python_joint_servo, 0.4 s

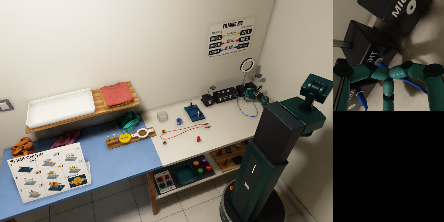R joints -68 42 55 -112 23 -67, 282 700 840, 1 75 -67, -1 -67 -75, 6, tips 0 -10 137, 10 6 138, -12 7 137. Torso joints 536. Base. Camera -987 -592 2196, 26 69 -68, 93 -37 -2
arm.servo_j([-1.178, 0.741, 0.955, -1.953, 0.408, -1.171])
arm.gripper.move(0.006)
arm.move_thumb(0.000, -0.010, 0.137)
arm.move_index(0.010, 0.006, 0.138)
arm.move_middle(-0.012, 0.007, 0.137)
torso.move(0.536)
base.move(0.000, 0.000, 0.000)

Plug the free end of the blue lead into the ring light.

arm.servo_j([-1.179, 0.742, 0.954, -1.952, 0.407, -1.171])
arm.gripper.move(0.000)
arm.move_thumb(0.000, -0.003, 0.133)
arm.move_index(0.000, 0.001, 0.132)
arm.move_middle(-0.004, 0.002, 0.132)
